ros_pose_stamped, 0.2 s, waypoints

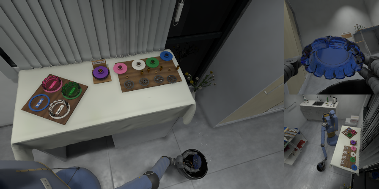R 888 -744 385, 54 -80 28, -72 -61 -34, 115, tips 0 -70 177, 15 66 178, -15 69 178. Base. Camera 361 -396 1908, 45 25 -86, 58 -81 7
pose: {position: {x: 0.8884, y: -0.7441, z: 0.3853}, orientation: {x: 0.472, y: -0.373, z: 0.762, w: 0.241}}
gripper: {position: 0.1149}
thumb: {thumb_x: 0.0000, thumb_y: -0.0701, thumb_z: 0.1769}
index: {index_x: 0.0152, index_y: 0.0656, index_z: 0.1780}
middle: {middle_x: -0.0152, middle_y: 0.0688, middle_z: 0.1782}
base: {forward: 0.0000, left: 0.0000, turn_left: 0.000}

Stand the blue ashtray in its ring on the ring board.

pose: {position: {x: 0.8883, y: -0.7436, z: 0.3863}, orientation: {x: 0.466, y: -0.366, z: 0.768, w: 0.244}}
gripper: {position: 0.0998}
thumb: {thumb_x: 0.0000, thumb_y: -0.0533, thumb_z: 0.1779}
index: {index_x: 0.0152, index_y: 0.0502, index_z: 0.1783}
middle: {middle_x: -0.0152, middle_y: 0.0554, middle_z: 0.1796}
base: {forward: 0.0000, left: 0.0001, turn_left: 0.000}
